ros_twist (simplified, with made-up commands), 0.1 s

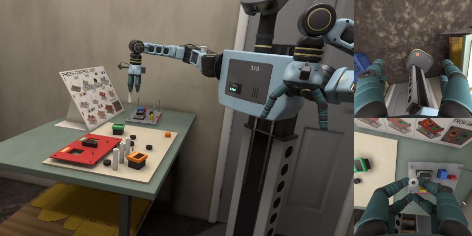R 271 -590 984, -1 -4 -100, -61 -79 3, 10, tips 18 -12 130, 19 14 131, -19 5 128, -19 -5 128. L 301 300 1092, 0 0 -100, 48 -88 0, 112, tips 19 66 131, 19 -66 131, -19 -66 131, -19 66 131. Base. Camera 896 601 1237, -59 -76 -28, -80 59 9

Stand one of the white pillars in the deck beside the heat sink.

right_twist: {linear: {x: 0.006, y: 0.001, z: -0.014}, angular: {x: -0.04, y: 0.02, z: 0.00}}
right_gripper: {position: 0.000}
right_thumb: {thumb_x: 0.000, thumb_y: 0.000, thumb_z: 0.000}
right_index: {index_x: 0.000, index_y: 0.000, index_z: 0.000}
right_middle: {middle_x: 0.000, middle_y: 0.000, middle_z: 0.000}
right_ring: {ring_x: 0.000, ring_y: 0.000, ring_z: 0.000}
left_twist: {linear: {x: 0.000, y: 0.000, z: 0.000}, angular: {x: 0.00, y: 0.00, z: 0.00}}
left_gripper: {position: 0.112}
left_thumb: {thumb_x: 0.000, thumb_y: 0.000, thumb_z: 0.000}
left_index: {index_x: 0.000, index_y: 0.000, index_z: 0.000}
left_middle: {middle_x: 0.000, middle_y: 0.000, middle_z: 0.000}
left_ring: {ring_x: 0.000, ring_y: 0.000, ring_z: 0.000}
cmd_vel: {linear: {x: 0.000, y: 0.000}, angular: {z: 0.00}}
